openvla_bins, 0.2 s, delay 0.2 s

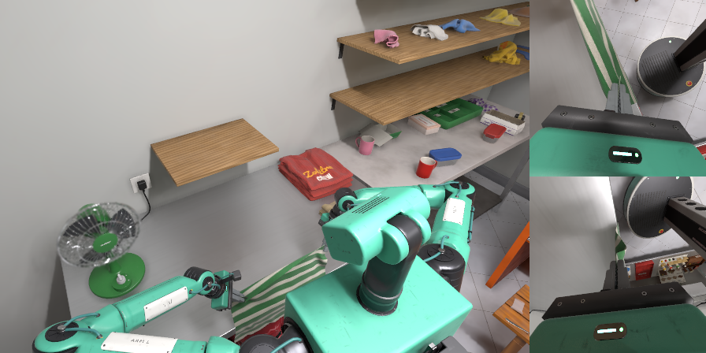R 226 266 1243, -28 88 38, 53 47 -70, 2. L -82 406 1112, 53 49 69, 2 81 -59, 2. Base. Camera 1974, 1 -79 -61

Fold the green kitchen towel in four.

116 117 144 135 128 130 0 116 117 144 133 124 128 0 128 128 128
